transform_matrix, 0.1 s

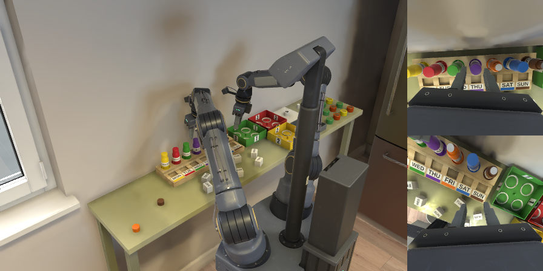R 462 -316 163, 15 6 -99, 37 -93 0, 37. L 577 -159 137, 25 -7 -97, -28 -96 0, 37. Camera -459 908 1053, 58 -62 -53, -74 -67 -2
right matrix: 0.917 0.371 0.147 0.462 0.366 -0.929 0.061 -0.316 0.159 -0.002 -0.987 0.163; gripper: 0.037
left matrix: 0.928 -0.275 0.252 0.577 -0.266 -0.961 -0.072 -0.159 0.262 0.000 -0.965 0.137; gripper: 0.037

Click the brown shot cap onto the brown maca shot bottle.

right matrix: 0.924 0.355 0.141 0.463 0.351 -0.935 0.053 -0.285 0.151 0.000 -0.989 0.162; gripper: 0.044
left matrix: 0.929 -0.275 0.250 0.562 -0.265 -0.962 -0.072 -0.129 0.260 0.000 -0.966 0.164
